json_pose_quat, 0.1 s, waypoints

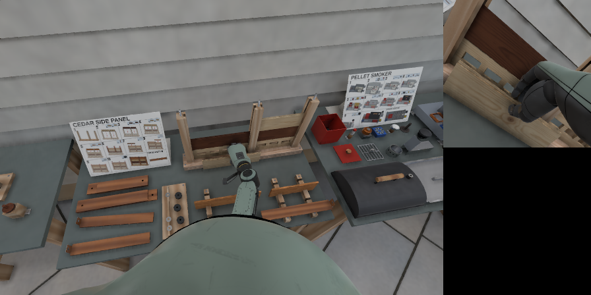R 703 71 771, 44 17 -88, 81 34 47, 18, tips 20 38 148, 27 75 150, 5 75 150, -16 76 145. Base. Head 10 55. Camera 101 13 1695, 57 11 -81, 18 -98 0
{"arm": {"position": [0.703, 0.071, 0.771], "rotation": [0.142, 0.537, 0.807, 0.198], "gripper": 0.018, "thumb": [0.020, 0.038, 0.148], "index": [0.027, 0.075, 0.150], "middle": [0.005, 0.075, 0.150], "ring": [-0.016, 0.076, 0.145]}, "base": [0.000, 0.000, 0.000], "head": [0.182, 0.953]}

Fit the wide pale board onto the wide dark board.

{"arm": {"position": [0.701, 0.070, 0.754], "rotation": [0.143, 0.537, 0.807, 0.198], "thumb": [0.019, 0.037, 0.149], "index": [0.027, 0.074, 0.150]}, "head": [0.185, 0.953]}
